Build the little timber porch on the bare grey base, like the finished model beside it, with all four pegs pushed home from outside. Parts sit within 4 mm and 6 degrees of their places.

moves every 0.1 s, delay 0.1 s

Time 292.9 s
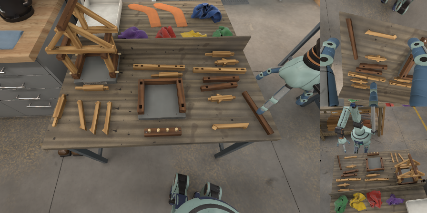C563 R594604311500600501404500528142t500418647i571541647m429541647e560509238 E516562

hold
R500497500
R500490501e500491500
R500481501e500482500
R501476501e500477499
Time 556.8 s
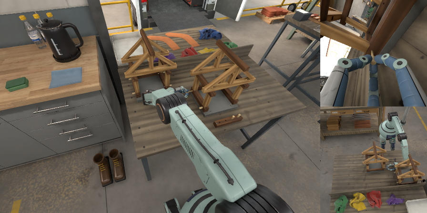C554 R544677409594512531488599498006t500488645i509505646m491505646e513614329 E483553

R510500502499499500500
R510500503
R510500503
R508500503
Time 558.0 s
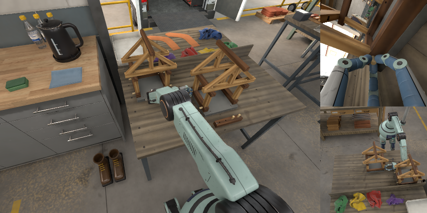C554 R550677410594513531488599497008t500487646i510506646m490506647e516612331 E483553

Rt500494500i506504500m493504500
Rt500493500i507503500m493504500
Rt500497500i505502500m495503500
Rt500499501
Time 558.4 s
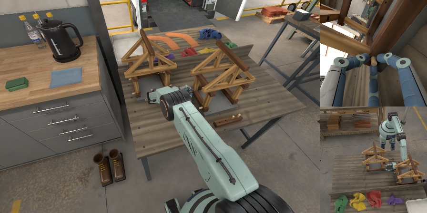C554 R550677410594513531488599497022t500480646i516509646m484509646e516612331 E483553

R495500499
R488499496
R484497494
R483496493
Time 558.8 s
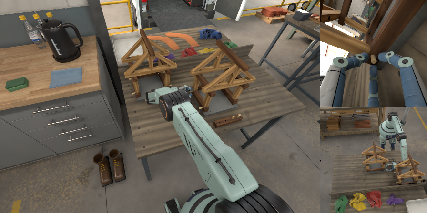C554 R547677409594513531488599497024t500480647i517510646m482510646e515612330 E483553

R485494490
R486491485
R485487478
R481483469
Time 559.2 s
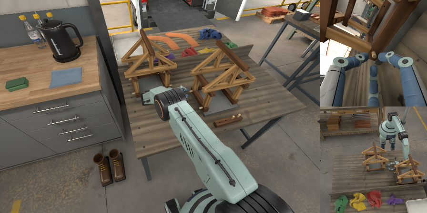C554 R540674403594513532488599497024t500480647i517510646m482510646e509604328 E483553

R480480464
R481481464
R485483468498504503500
R489486472494509508500
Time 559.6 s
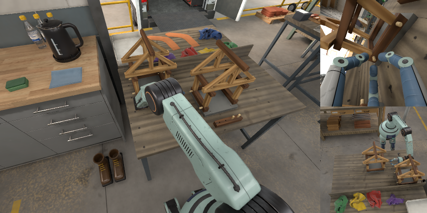C554 R531666388594513531487599496024t500480647i517510646m482510646e503588323 E483553

R492488474491514513500
R494488473489518518500
R496488472490520522500
R498488472492521524500
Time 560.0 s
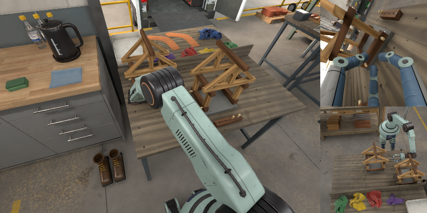C554 R528661376593537508464593489024t500480647i517510646m482510646e505573321 E483553

R501489474494522525500
R503490475496523526500
R506491476499523527500
R508492478503523526500
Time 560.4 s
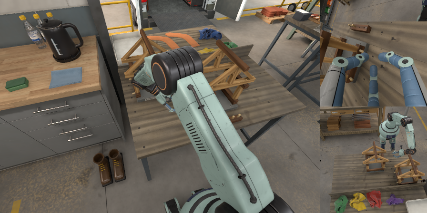C554 R528657363570568478430572500024t500480647i517510646m482510646e517556318 E483553

R511493480506524524500
R513494481509525523500
R515495483512525521500
R518495484514525519500
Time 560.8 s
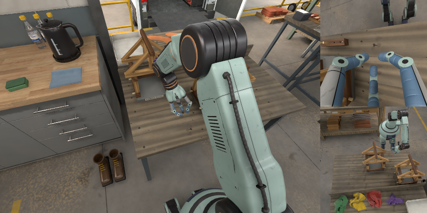C554 R532655354532590469416542534024t500480647i517510646m482510646e533539310 E483553

R520495485515525516500
R520495486516525513500
R522495486517526510500
R524495485518527508500
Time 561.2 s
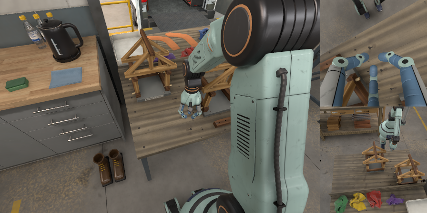C554 R539654348501599487430510571024t500480647i517510646m482510646e545525297 E483553

R525495485517526505500
R525495485515524502500
R526496486512519501500
R528497487508513500500
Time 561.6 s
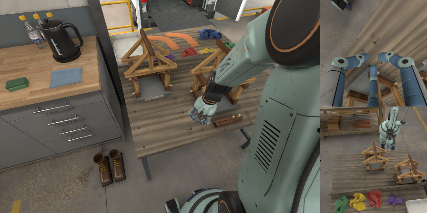C554 R549652342493599510459488590024t500480647i517510646m482510646e549519286 E483553

R535498490504508499500
R545499494
R552501501500500500500
R556504509
